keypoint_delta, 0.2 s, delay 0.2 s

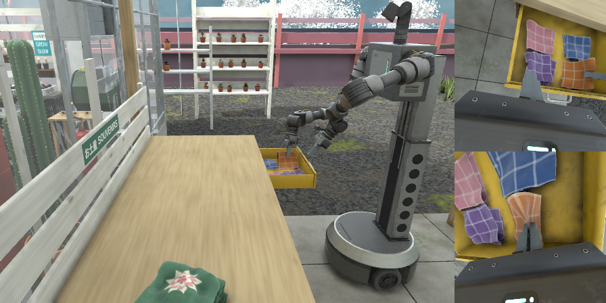R 377 735 1868, -17 94 -30, -4 29 96, 3. L 447 627 1617, -59 81 6, 1 -7 100, 0. Base. Camera 1486, 0 36 93, 100 0 0

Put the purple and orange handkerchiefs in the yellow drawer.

R498531539502485468502494475 L500500500 B500500500
